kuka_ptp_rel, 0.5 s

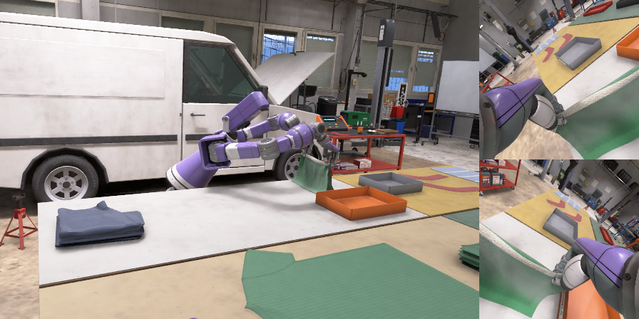R joints 139 31 -80 69 88 -73 9, 683 -114 168, 0 0 -100, 87 50 0, 0, tips 16 36 125, 21 50 126, 7 51 126, -13 47 122. L joints 151 28 -91 100 76 -103 96, 566 90 169, 0 0 -100, -87 -50 0, 0, tips 16 -37 125, 21 -52 126, 6 -51 126, -13 -47 122. Torso joints 255. Base. Camera 499 -2176 615, -14 97 -22, 99 15 5

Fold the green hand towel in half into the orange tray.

R: PTP_REL {A1 4.74, A2 8.15, A3 0.10, A4 19.58, A5 -3.88, A6 -7.16, A7 21.60}
L: PTP_REL {A1 3.34, A2 5.12, A3 2.99, A4 5.80, A5 3.85, A6 1.53, A7 -7.95}
